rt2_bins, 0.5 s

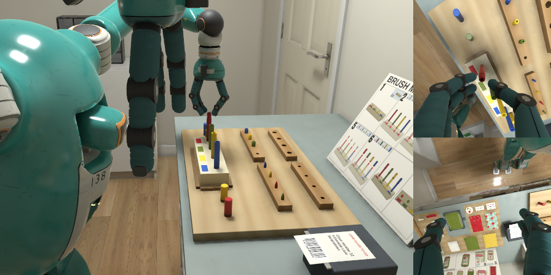R 321 -354 373, 0 0 -100, 0 100 0, 126, tips 0 -75 146, 12 74 147, -12 74 147. L 346 351 161, 0 0 -100, 93 -38 0, 19, tips 0 19 146, 12 -18 146, -12 -17 147. Base. Camera 379 -688 493, -3 93 -37, 100 4 1

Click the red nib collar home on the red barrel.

0 128 128 128 128 128 128 0 128 128 128 128 128 128 128 128 128 128 128 122 128 128 128 250 128 122 128 128 134 128 128 135 128 128 128 128
